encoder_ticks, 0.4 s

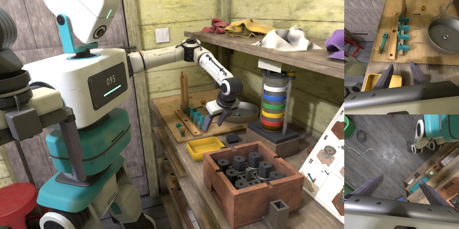R joints 43 112 -9 125 -55 107 -129, 240 -400 1137, 0 0 -100, 34 94 0, 128. L joints 98 42 -113 95 94 -106 5, 398 337 920, -35 44 -83, 73 68 6, 58. Torso joints 376. Base. Camera 557 -632 1403, -30 87 -40, 95 30 -7
2534,3317,1941,3473,1420,3270,577,128,3165,2523,757,3128,3123,847,2109,58,376,0,0,2048

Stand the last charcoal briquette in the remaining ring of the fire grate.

2534,3317,1941,3473,1420,3270,577,128,3174,2509,742,3184,3029,854,1986,58,376,0,0,2048
